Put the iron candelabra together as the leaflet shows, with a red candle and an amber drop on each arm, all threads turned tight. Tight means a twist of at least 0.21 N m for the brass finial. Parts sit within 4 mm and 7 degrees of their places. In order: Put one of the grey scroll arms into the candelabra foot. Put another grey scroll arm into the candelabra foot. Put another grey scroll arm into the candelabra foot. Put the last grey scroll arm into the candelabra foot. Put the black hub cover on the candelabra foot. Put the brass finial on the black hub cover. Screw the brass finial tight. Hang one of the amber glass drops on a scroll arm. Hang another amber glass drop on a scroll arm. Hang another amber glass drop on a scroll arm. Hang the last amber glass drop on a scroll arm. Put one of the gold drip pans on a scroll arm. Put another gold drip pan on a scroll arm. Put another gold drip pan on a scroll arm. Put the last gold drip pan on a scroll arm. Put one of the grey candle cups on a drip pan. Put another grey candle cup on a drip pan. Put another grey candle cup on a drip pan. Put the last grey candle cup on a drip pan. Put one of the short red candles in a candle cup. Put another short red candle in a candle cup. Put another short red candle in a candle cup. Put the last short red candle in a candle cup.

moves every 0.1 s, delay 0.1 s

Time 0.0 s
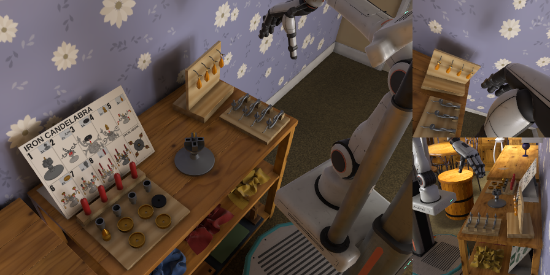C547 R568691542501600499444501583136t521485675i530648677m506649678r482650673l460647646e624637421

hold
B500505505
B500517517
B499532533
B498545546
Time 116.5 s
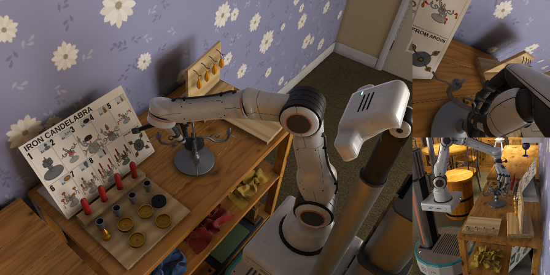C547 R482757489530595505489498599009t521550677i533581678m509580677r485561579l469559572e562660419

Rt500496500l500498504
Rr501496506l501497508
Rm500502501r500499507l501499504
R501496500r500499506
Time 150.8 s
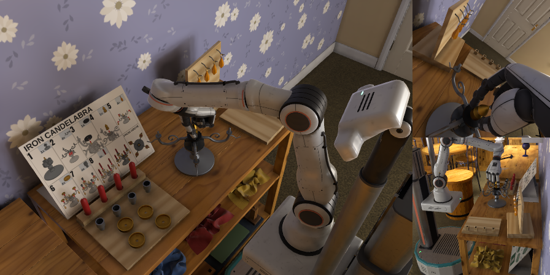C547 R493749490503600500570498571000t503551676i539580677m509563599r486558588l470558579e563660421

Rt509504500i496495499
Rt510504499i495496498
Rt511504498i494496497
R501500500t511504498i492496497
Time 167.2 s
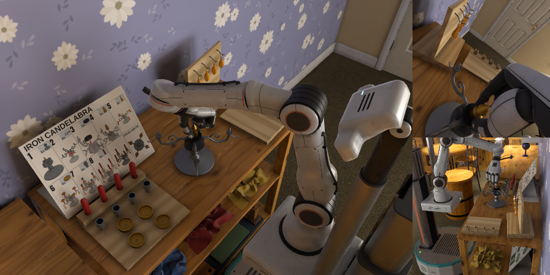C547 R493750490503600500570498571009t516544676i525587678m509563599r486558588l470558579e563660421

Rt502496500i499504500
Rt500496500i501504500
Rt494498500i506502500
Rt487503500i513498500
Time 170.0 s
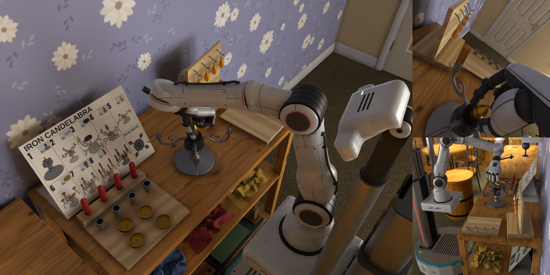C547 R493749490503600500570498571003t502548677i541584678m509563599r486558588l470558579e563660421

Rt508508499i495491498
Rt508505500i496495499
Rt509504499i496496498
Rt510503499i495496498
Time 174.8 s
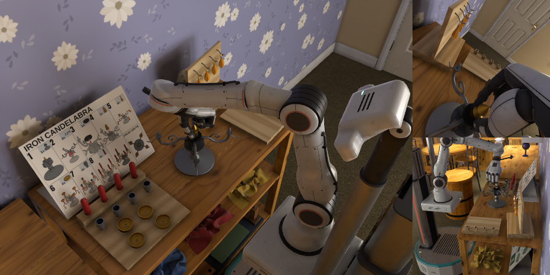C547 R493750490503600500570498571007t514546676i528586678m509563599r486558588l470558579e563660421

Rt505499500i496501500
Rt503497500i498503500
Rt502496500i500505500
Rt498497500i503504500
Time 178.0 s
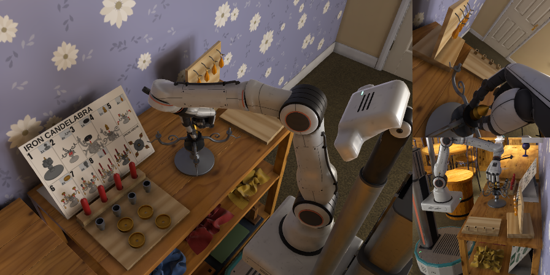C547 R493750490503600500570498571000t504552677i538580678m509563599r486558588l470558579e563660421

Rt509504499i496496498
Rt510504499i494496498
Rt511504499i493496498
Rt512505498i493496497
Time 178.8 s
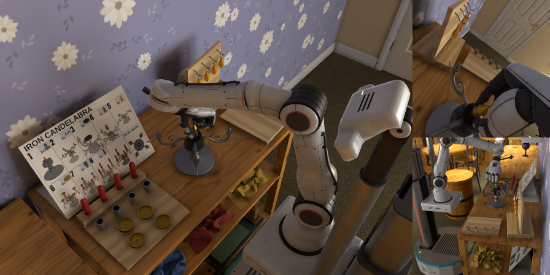C547 R493750490503600500570498571009t516545677i525587678m509563599r486558588l470558579e563660421

Rt503497499i499503499
Rt502496499i500505499
Rt497498500i504503500
Rt489501500i510500500
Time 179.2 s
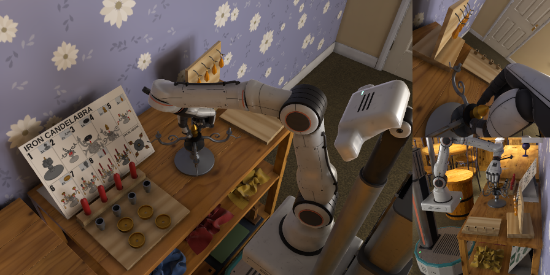C547 R493750490503600500570498571014t521541676i522590678m509563599r486558588l470558579e563660421

Rt484506500i515494500
Rt485509500i514491500
Rt492509500i507492500
Rt501509500i500492499
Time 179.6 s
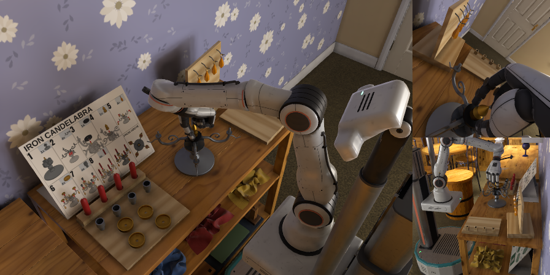C547 R493750490503600500570498571008t504545676i538586678m509563599r486558588l470558579e563660421

Rt506509499i495491498
Rt508508499i495492498
Rt508504500i496495499
Rt509504499i496495498
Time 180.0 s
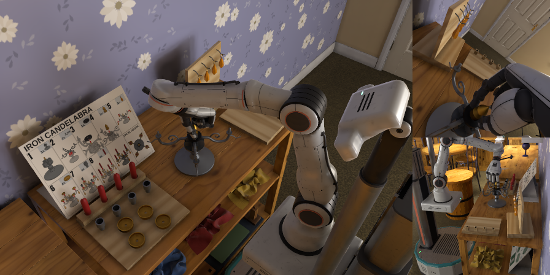C547 R493750490503600500570498571000t504552676i538580678m509563599r486558588l470558579e563660421

Rt510504499i495496498
R501500500t511504498i494496497
Rt511504498i493496497
Rt512505498i493495497
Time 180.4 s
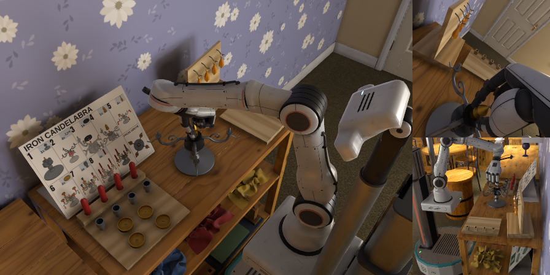C547 R493750490503600500570498571004t509548676i534583678m509563599r486558588l470558579e563660421

Rt511507498i493494498
Rt510508498i494493498
Rt508509498i497493498
Rt503498500i498503500
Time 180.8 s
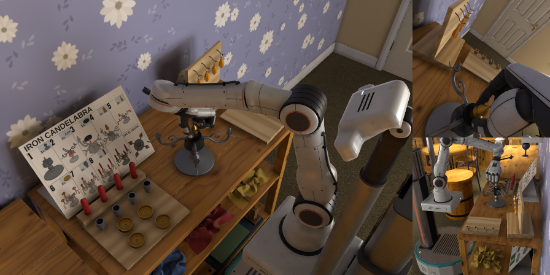C547 R493750490503600500570498571009t517544676i525586678m509563599r486558588l470558579e563660421

Rt502495500i500505500
Rt499496500i501505500
Rt492499500i507502500
Rt486504500i514497500
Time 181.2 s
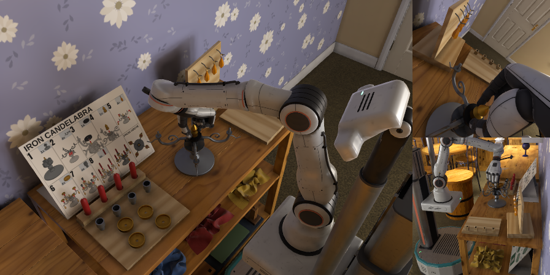C547 R493750490503600500570498571014t521541677i522590678m509563599r486558588l470558579e563660421

Rt484508500i516492500
Rt489509500i510491500
Rt497509499i502492499
Rt504509499i496491498
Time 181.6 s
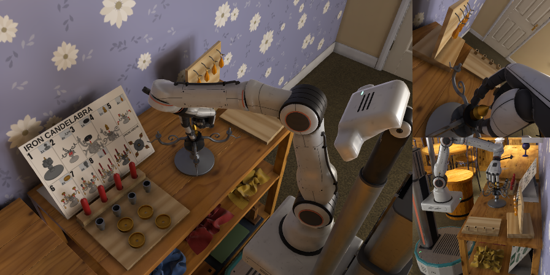C547 R493750490503600500570498571008t504545677i539586678m509563599r486558588l470558579e563660421

Rt508509499i495491498
Rt508505500i496494499
Rt508504500i496495499
Rt509504499i495496498
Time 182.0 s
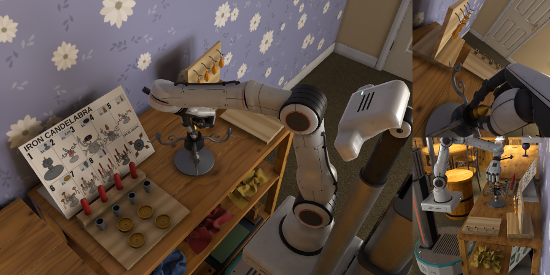C547 R493750490503600500570498571000t504552676i538580678m509563599r486558588l470558579e563660421

Rt510504499i494496498
Rt512504498i494496497
Rt512505498i493496497
Rt512506498i493495497
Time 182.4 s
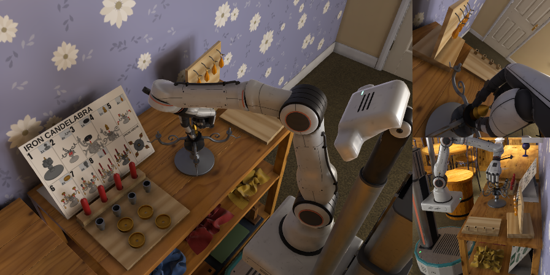C547 R493750490503600500570498571005t509547677i532584678m509563599r486558588l470558579e563660421

Rt511507498i494494498
Rt510508498
Rt505499500i498501500
Rt502496500i499504500
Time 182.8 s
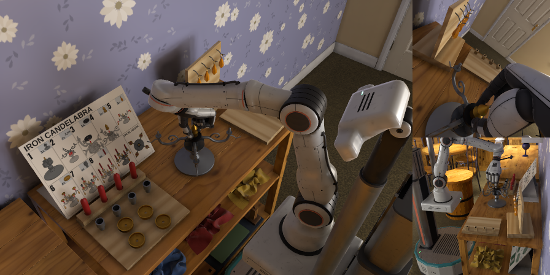C547 R493750490503600500570498571009t519544677i523587678m509563599r486558588l470558579e563660421

Rt500496500i499505500
Rt495498500i505503500
Rt488502500i512499500
Rt484507500i516493500
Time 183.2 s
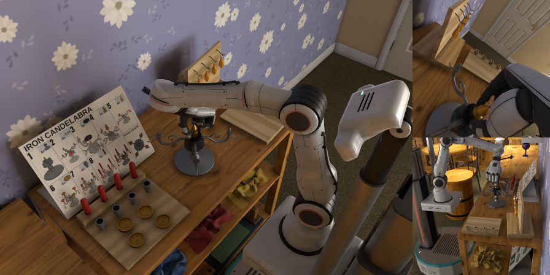C547 R493750490503600500570498571016t520540677i524592678m509563599r486558588l470558579e563660421

Rt486509500i513491500
Rt494509499i505492499
Rt502509499i498492498
Rt507509499i495491498
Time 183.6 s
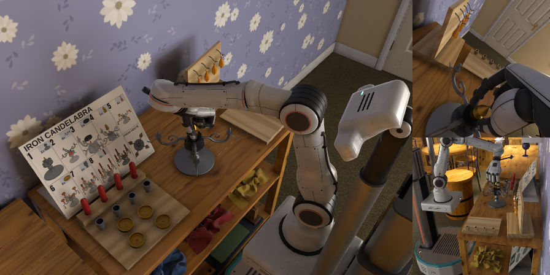C547 R493750490503600500570498571005t502547677i541584678m509563599r486558588l470558579e563660421

Rt508506500i495494499
Rt508505500
Rt508504499i495496498
Rt510504499i495496498
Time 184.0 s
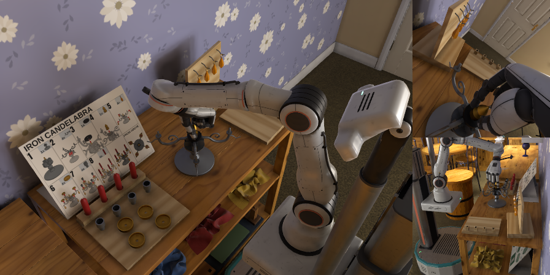C547 R493750490503600500570498571000t505551677i537580678m509563599r486558588l470558579e563660421

Rt511504498i494496497
Rt512505498i493496497
Rt513505498i493495497
Rt512507498i493494498
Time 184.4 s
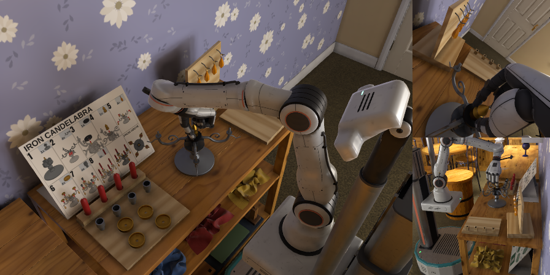C547 R493750490503600500570498571006t510547676i531585678m509563599r486558588l470558579e563660421

Rt511508498
Rt506500500i497500500
Rt504497500i499503500
Rt502496500i499504500
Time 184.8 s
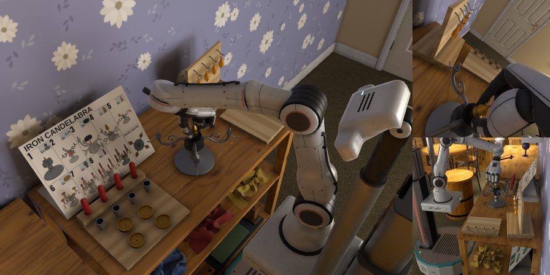C547 R493750490503600500570498571010t519544677i523588678m509563599r486558588l470558579e563660421

Rt498497500i502503500
Rt491500500i509500500
Rt485505500i515496500
Rt484509500i515492500
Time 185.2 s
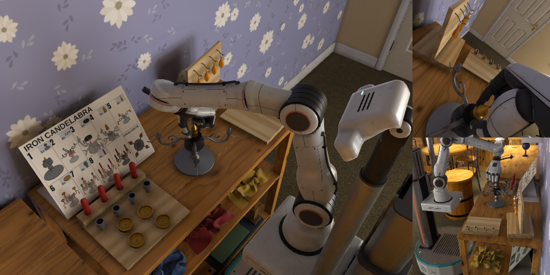C547 R493750490503600500570498571016t517540677i526591678m509563599r486558588l470558579e563660421

Rt490509499i508492499
Rt499509499i501492499
Rt506509499i496491498
Rt508509499i495491498
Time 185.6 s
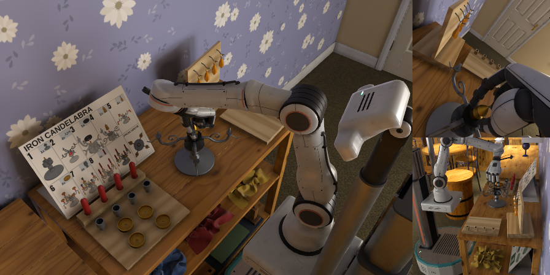C547 R493750490503600500570498571001t502550676i540582678m509563599r486558588l470558579e563660421

Rt508505500i496494499
Rt508504500i495495498
Rt510504500i495496498
Rt511504499i494496498
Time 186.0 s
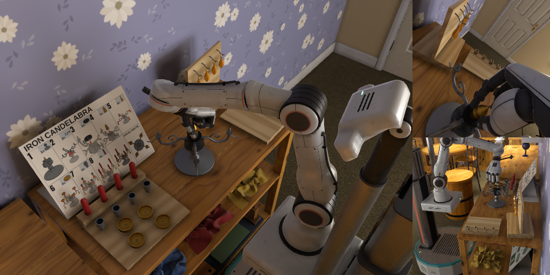C547 R493750490503600500570498571000t505551676i537581678m509563599r486558588l470558579e563660421

Rt511504498i493496497
Rt512505497i493495497
Rt511507497i493494497
Rt511508498i495493498
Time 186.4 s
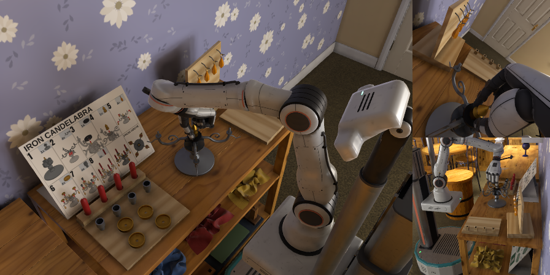C547 R493750490503600500570498571007t513546676i529586678m509563599r486558588l470558579e563660421

Ri497493498
Rt504499500i498502500
Rt502496500i499505500
Rt500496500i500505500
